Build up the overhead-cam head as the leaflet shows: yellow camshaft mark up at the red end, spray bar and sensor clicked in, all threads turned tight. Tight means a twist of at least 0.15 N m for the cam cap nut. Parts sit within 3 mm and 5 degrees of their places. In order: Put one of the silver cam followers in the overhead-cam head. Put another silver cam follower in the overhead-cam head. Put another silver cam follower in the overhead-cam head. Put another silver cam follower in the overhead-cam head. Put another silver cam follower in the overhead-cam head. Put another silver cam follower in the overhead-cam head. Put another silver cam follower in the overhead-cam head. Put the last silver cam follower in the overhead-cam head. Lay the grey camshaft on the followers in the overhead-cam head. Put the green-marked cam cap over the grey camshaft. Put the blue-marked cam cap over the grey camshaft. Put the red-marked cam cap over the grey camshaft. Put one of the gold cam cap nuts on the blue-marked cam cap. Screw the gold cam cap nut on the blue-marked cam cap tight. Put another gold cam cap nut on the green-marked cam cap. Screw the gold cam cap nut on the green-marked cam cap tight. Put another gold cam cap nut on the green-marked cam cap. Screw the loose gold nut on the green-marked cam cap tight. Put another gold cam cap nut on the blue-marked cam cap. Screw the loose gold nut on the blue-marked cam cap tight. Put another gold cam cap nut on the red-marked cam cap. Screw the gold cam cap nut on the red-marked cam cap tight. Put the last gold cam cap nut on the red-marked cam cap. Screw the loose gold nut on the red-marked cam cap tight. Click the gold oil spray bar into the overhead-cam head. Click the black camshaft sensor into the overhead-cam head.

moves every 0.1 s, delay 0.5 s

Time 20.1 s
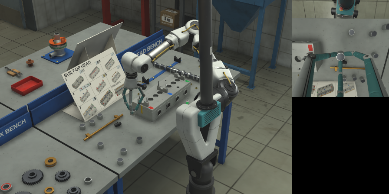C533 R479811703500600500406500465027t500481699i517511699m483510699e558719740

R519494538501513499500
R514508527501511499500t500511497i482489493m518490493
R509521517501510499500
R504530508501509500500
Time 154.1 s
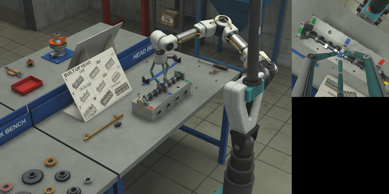C533 R518808767506599513440514421030t500478700i518510699m482510700e601731786

R571510539499483499500e578517522
R572513542499481499500e580520517
R571514545499480499500e581521511
R569515547499479499500
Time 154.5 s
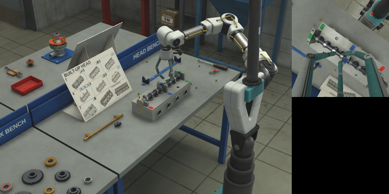C533 R528805774505599513447513416035t500476700i520512700m480512699e611730790

R566515550499479499500
R564515554499478499500
R562514557500478499500e566525492
R559514560500478499500e559522489
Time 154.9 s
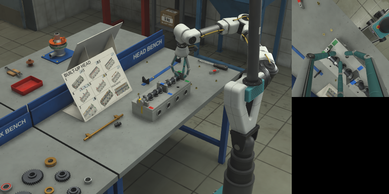C533 R551808787503599512464512407035t500476700i520512700m479512699e635734798

R556514562500479499500e551519487
R554515564500479499500e542517488
R551516565501480499500
R547516563501481500500
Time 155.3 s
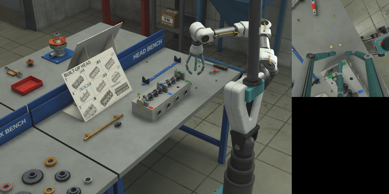C533 R572813805500599511487511401035t500476700i520512700m479512699e661743800

R542517560501483500500
R536518555501485500500
R530520548501487499500
R524522538502490499500
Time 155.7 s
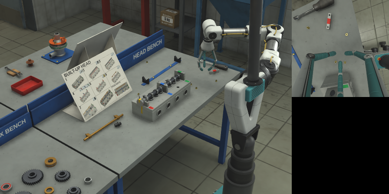C533 R589818825498600510511510401035t500476700i520512700m479512699e678749796

R519523528502492500500
R513523517501494500500
R508520509501496500500
R504514503
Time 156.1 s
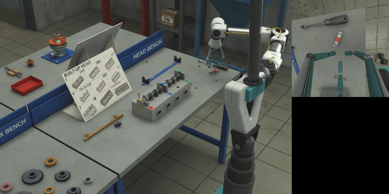C533 R602825845496600509529510405035t500476700i520512700m479512699e685753794

hold
hold
hold
hold
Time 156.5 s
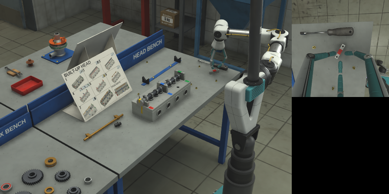C533 R608832855496599509538510408035t500476700i520512700m479512699e686756794

R499503499
R499508500500499500500
R498512500
R499513499e496500502
R499511499
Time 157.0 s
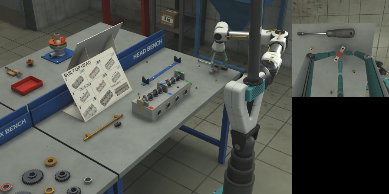C533 R609835856496599510539511409035t500476700i520512700m479512699e686757794

R499508499
R500505498
hold
hold
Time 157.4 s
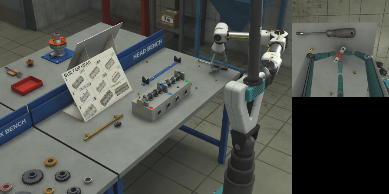C533 R608838856496599510539510409035t500476700i520512700m479512699e686757794

Rt500504500i497498500m502499500
Rt500509500i492495500m507496500
Rt500513500i489494500m510494500
Rt500506500i495497500m509495500
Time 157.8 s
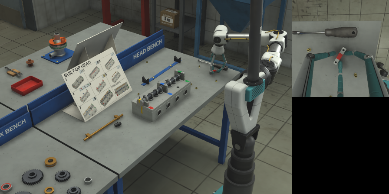C533 R608841856496599510540510409035t500476700i520512700m479512699e685757794

Rt500501499i500499499m504497500
Rt500506497i495496497m503497498
Rt500512496i488492495m508494496
Rt500517494i482489493m514490493
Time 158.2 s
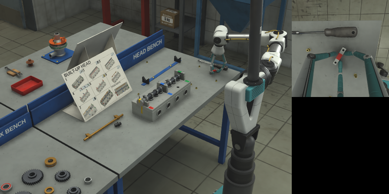C533 R608842856496599510540510409031t500479700i519511700m480511699e685757794

Rt500517494i486488494m514489493
Rt500517494i492488496m510489495
Rt500516495i495487497m507489496
Rm507488496
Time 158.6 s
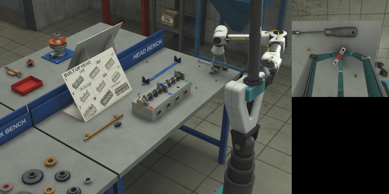C533 R608842856496599510540510409017t500484700i513508699m488508700e685757794

Ri495486496m506488496
hold
hold
R497493495500501500500i496486496m505488496
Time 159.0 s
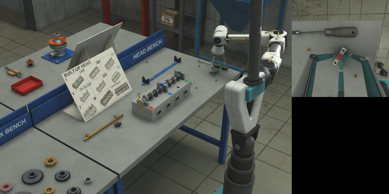C533 R608842856496599510540510409009t500486699i504507697m493507697e685757794

R493487490500502500500
R488483478500503500500i497486496m504488497
R485483465500505500500
R483483450500507500500
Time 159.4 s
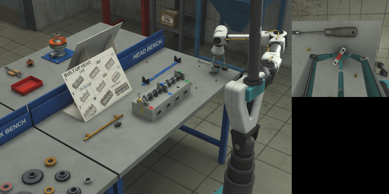C533 R608842856496599510540510409009t500485700i505507698m493506697e685757794

R481482439500509500500t500518494i498486497m503488497
R478482431499511500500
R474482426499512500500e498494501
R469482424499513500500t500517494i488491494m511492495e491491504
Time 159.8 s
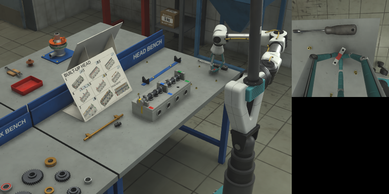C533 R606839853496599510538510408009t500485700i505506698m493506697e685756794

R467482424499513500500
R464482425499514500500
R462482427499514500500i490489495m510490495
R459482428499515500500e458483514
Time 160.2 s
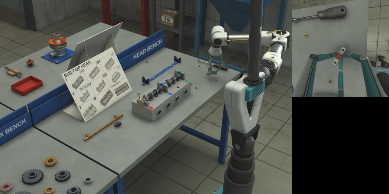C533 R601834836497599510530511405009t500484700i506506698m493506697e688756793

R457482430499515500500e451481514
R454481432499516500500e440477512
R451481435499516500500i491488495m510489495e434476510
R446481438499516500500e428476506
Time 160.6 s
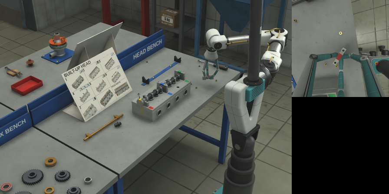C533 R591829812498599510516511402009t500486699i504507697m494507697e683753795

R444482440499516500500e424477501
R440482443499516500500e420477495
R438481446499516500500e421477489
R435481450499515500500
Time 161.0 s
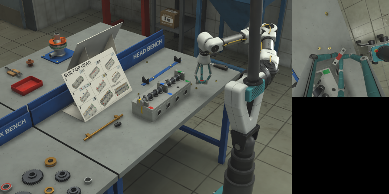C533 R577823789500599510499510401009t500485699i504507697m494507697e667747799

R433481453500515500500
R431482456500515500500i491487495
R429482458500514501500e428486468
R428483461500514501500
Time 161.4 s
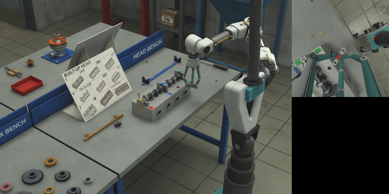C533 R560818770502599510481510402008t500485699i504507697m494507697e642739800

R428483463501513501500
R431485467501512501500
R435486470501511501500
R441488477500509501500m509488495e452499459
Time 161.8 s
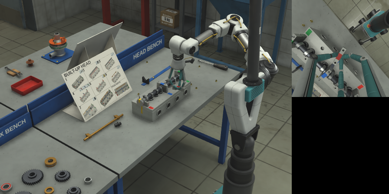C533 R542812756504599509467510406008t500485699i504507697m494507697e615732793

R447490482500508501500e458501461
R455492484501507501500
R463495483501505501500
R474499485501504501500
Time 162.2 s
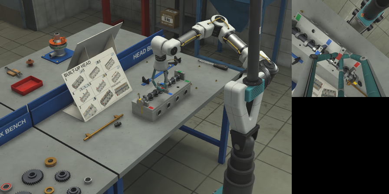C533 R516807742506599509451511413008t500485699i504507698m494507697e592729779

R483504488i492486495
hold
R497503496
hold
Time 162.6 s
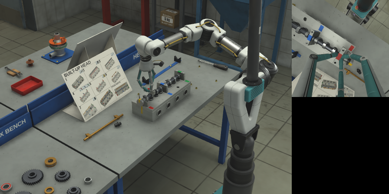C533 R498804735507599508443511419008t500485699i504507697m494506697e577729766

Ri491491495m507492496
hold
hold
R500501498502501501500
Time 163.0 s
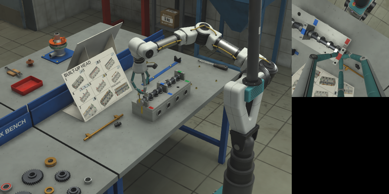C533 R491804732507599508440511421008t500485700i504506697m495506697e572731760

R500502496503502501500
R501503496504502501500
R501503496
R501505497
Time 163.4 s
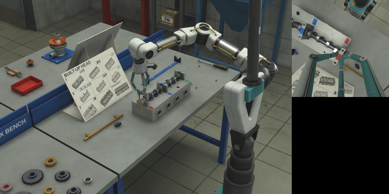C533 R490805731506599509440511421007t500485700i503506697m496506696e572731760

R500507498
R500509498
R500511498
R500511498
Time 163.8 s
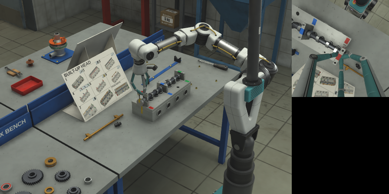C533 R490805731506599511439512422008t500485700i504506697m496506697e571731759

R500511498
R500510499
R500510498e498503499
Re499501499
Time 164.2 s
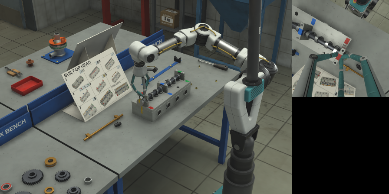C533 R491808731506599512438513422008t500485700i504506697m496506697e571732759

R500503498
hold
hold
Rt500515495i492492496m507493497
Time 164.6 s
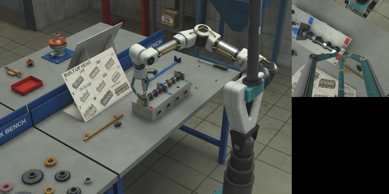C533 R491812731505599512438513422007t500485700i504506697m496506697e571734760

Rt500507498i501497499m499497500
Rt500499499i510502501m490502502
Rt500496500i513504502m487504503
Rt500496500i514505503m487504503
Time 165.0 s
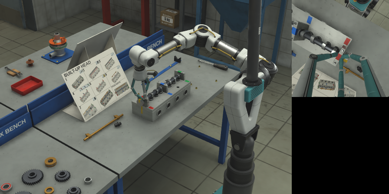C533 R491813731505599512438513422007t500485700i504506697m496506697e571733759

Ri511505502m490504502
Rt500499500m494504501
Ri504503501
R500497499i501502501
R500492499t500504499i495498499m505499499
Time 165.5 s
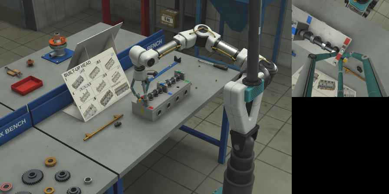C533 R491813731505599512438513422021t500481699i513507698m486507699e571733759

R500485499t500509497i488494496m512495496
R500478499t500511497i484491495m516492495
R500474499t500496501i501501501m499501501
R500473499m493504503
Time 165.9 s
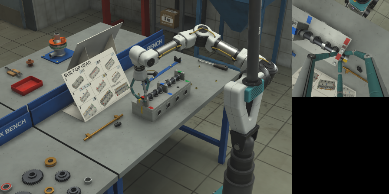C533 R491813731505599512438513422033t500480700i522511700m479510700e571733759

R501478499i508505503
R500486498
hold
hold
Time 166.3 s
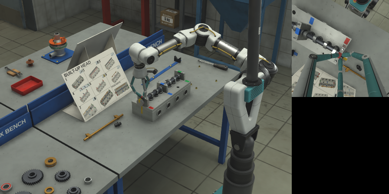C533 R490810731505599512438513422011t500488697i511506697m490506696e571732759

hold
hold
B507498500
B518493500
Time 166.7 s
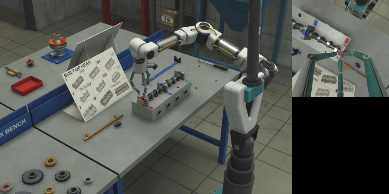C533 R491803731505599512438513422027t500480699i517510700m483510699e572729758

B531488500
B542484500
B551482500
B556480501
B558479501
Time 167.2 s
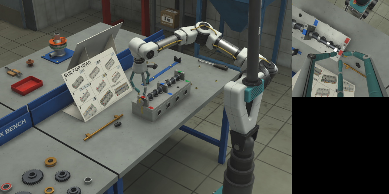C533 R490802731505599512438513422027t500480699i517510700m483510699e571729759

B558479500
R502498499 B554481500
B547484500
B537487500
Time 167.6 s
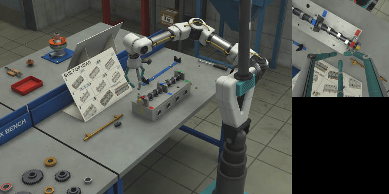C533 R482802747506599512438513423027t500480699i517510700m483510699e563729775

B526491500
B513495500
hold
hold
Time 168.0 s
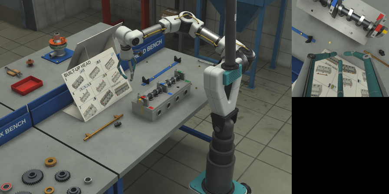C533 R470803771505599512438513422027t500480699i517510700m483510699e551729798

hold
hold
hold
hold
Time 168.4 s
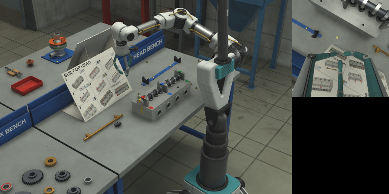C533 R464802782505599512438513422027t500480699i517510700m483510699e545729809

hold
hold
R503498505500502500500t500501500i499499500m501500500
R506498512500504501500
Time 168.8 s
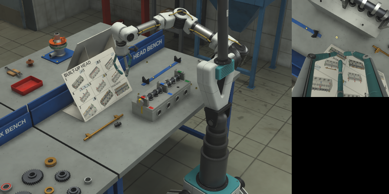C533 R464802781506599512438513422027t500480699i517510700m483510699e545729809

R513500523500507502500t500505499i493496498m506497498
R520505531500511502500t500502500i498499500m501499500
R528510541501515503500t500502500i497499499m502499500e531501535
R534514549501519504500t500506498i492496497m507496498e539503541
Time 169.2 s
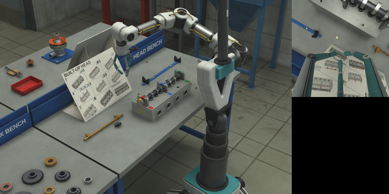C533 R464802782505599512438513422027t500480699i517510700m483510699e545729809

R537517556500523505500t500501500i499500500m500499500e544504543
R538519562500526505500t500505499i494497499m506496499e549508543
R537521565499528506500t500497502i505503502m496502502e550509540
R535523567500530506500t500498501e547513536
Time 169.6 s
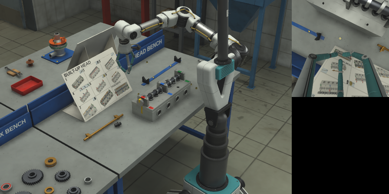C533 R468803790504599512431511428019t500483699i513507699m486508699e549729815

R531522569500531506500e546515532
R528522570499532506500i502501501e543514527
R525522572499532506500
R522522573499532506500
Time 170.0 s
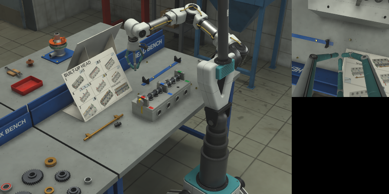C533 R479809808502599511415507448009t500488698i508505698m491505698e563730829

R518523574499532506500
R515523574498531506500
R511522574498530506500e514519509
R509522573498529505500
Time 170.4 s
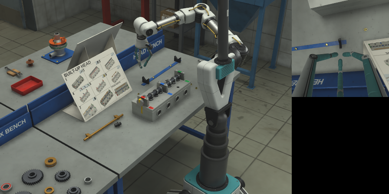C533 R488815828499599510403501476018t500484699i513508699m487507699e578733840

R505520569499527505500
R504519564499524504500
R501517557499520504500
R499515550499517503500
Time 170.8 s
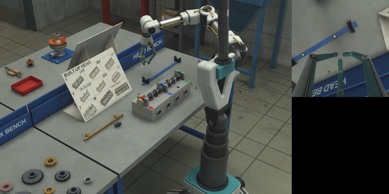C533 R494824855495600508401494516018t500484699i513508700m487507699e588740846

R498513542500514503500
R500512535500511502500
R502512525500508502500
R503512517501505501500
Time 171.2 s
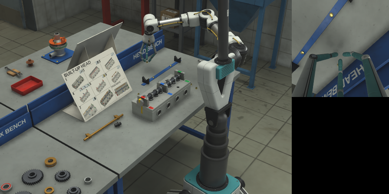C533 R495830876493599507409491541018t500484699i513508700m487507699e589746847

R502509508501503501500e493506498
R501504503
R501500500
hold
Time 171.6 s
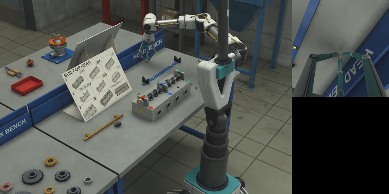C533 R494836892491599507419489557018t500484699i513508700m487507699e584751846

hold
R500503498
R499508497
R499511497
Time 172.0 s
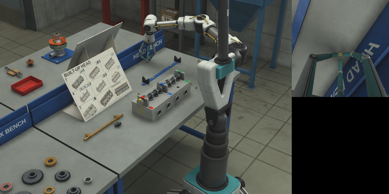C533 R495839896491599507421488560018t500484699i513508700m487507699e582753845

R499510498
R500506498
hold
hold
Rt500503500i497498500m502499500
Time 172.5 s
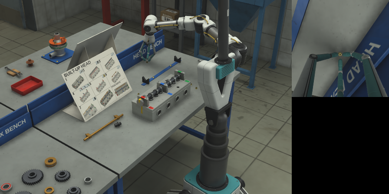C533 R494840896490599507421488560018t500484699i513508700m487507699e582754845

Rt500505500i496497500m504498500
Rt500505500i495497500m504498500
Rt500505500i495497500m504498500
Rt500505500i495497500m504498500
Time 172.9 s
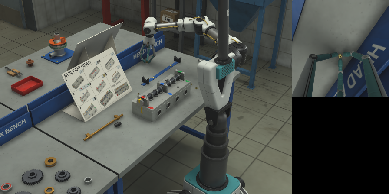C533 R494843896490599507421488560018t500484699i513508700m487507699e581755845

Rt500501499i498499499m501499499
Rt500504498i493496497m506496497
Rt500505498i492495496m508496497
Ri493496497
